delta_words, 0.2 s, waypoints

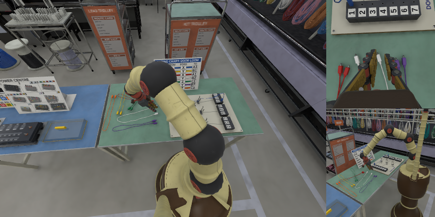R -66 791 503, 47 88 4, 8 0 -100, 19. Base. Head -13 57. Camera 894, 0 84 54, 100 0 0

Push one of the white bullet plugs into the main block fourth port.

R down 2 ccw 1
